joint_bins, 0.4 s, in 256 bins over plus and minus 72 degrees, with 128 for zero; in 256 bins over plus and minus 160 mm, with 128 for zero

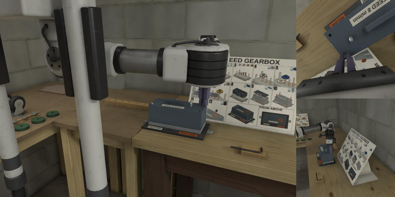R joints 91 89 -88 107 89 -92 36, 627 -295 109, 1 0 -100, 34 94 0, 9. Torso joints 641. Base. Camera -237 -459 399, 86 41 -31, 42 -91 -1

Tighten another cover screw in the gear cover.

128 129 128 128 129 128 212 0 125 128 128 128
